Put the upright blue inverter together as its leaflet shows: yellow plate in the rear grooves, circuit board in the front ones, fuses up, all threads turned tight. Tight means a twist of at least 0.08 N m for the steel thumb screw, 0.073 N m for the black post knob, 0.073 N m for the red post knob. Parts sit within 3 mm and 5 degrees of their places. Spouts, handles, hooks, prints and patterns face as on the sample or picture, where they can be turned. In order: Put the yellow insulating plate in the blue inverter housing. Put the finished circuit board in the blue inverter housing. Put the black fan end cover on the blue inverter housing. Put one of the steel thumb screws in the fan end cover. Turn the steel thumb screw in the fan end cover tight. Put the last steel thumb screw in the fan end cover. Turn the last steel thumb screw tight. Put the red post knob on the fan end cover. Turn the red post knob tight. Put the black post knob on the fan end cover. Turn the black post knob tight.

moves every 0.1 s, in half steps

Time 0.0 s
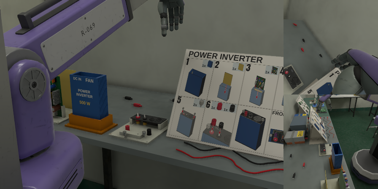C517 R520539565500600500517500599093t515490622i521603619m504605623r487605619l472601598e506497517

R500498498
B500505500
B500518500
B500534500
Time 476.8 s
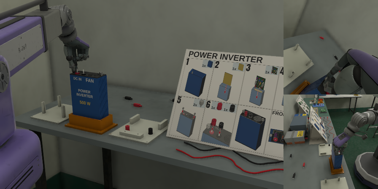C517 R437577598501600500527500596000t515538622i516560622m506534582r491530574l483531565e430529545

Rm500499496r500499496l501500496
Ri501490497m500499496r500499496l500499496
Rm501499496r500499496l500499496
Rm501499496r500499496
Rm500499496r500499496l500500498
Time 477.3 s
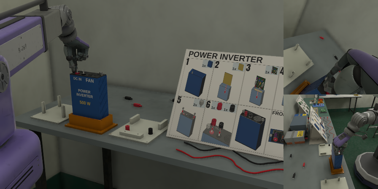C517 R437577598501600500527500596000t515537622i516560622m507532576r491528569l484530559e430529545

Rm500499496r500500496
hold
Rm500500497r500500497l501501499
hold
hold
Rm500501498r500501497
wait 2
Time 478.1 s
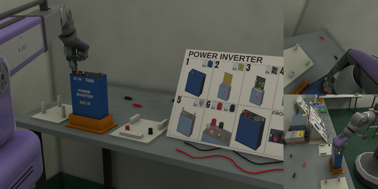C517 R437577598501600500527500596000t515537622i516560622m507533570r492529565l484531556e430529545

Rm500500502r500500501l500500501
Rt500499499i500501500m500500503r500500503l500500502
Rt499495500i500505501m500500504r500500504l500500503
Rt496496500i503503501m500501504r500501504l500500504
Rt492500500i507500500m500501504r500501503
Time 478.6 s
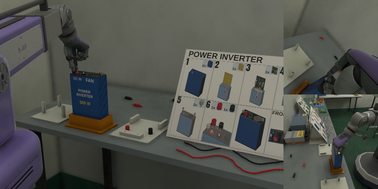C517 R437577598501600500527500596000t512534622i518564623m507533575r492529570l483531559e430529545

Rt490504500i510496500m500501503r500501503l500500503
Rt491506500i509495499m500501503
Rt494507500i503494499r500500502l500500502
Rt500509499i497491498
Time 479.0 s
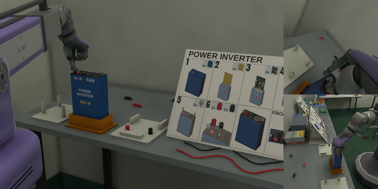C517 R436577598501600500527500596000t508538623i527557622m507535578r492530572l483531562e430529545

Rt505513496i494488496m500500502r500500502
Rt508510497i496492497l500501501
hold
Rt506508497i498497499l500500501
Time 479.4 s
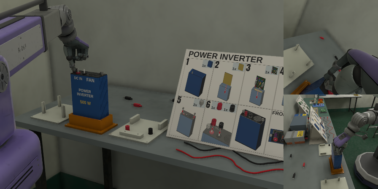C517 R437577598501600500527500596000t514541623i523552620m507535578r492530574l483532563e430529545

Ri497496499l500500501
Rt503508496
Rt504509495i498495498
Ri498495498m499500502
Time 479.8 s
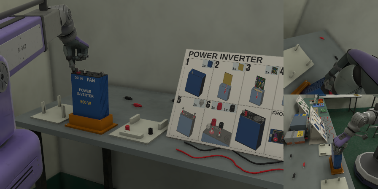C517 R437577598501600500527500596000t515542621i520552620m507535578r492530574l483532564e430529545

Ri498495498r500500501
Rt504510495m500500502
Rt501496501i498508502
Rt501493501i498511503
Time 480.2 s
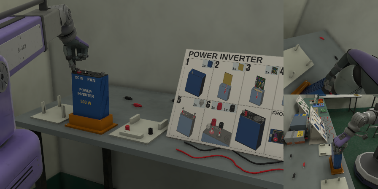C517 R436577598501600500527500596000t515540621i518553620m507535580r492530575l483532564e430529545

Rt501492501i498513503
Rt498493501i499510502
Rt493498500i505502501
Rt489502500i509497500
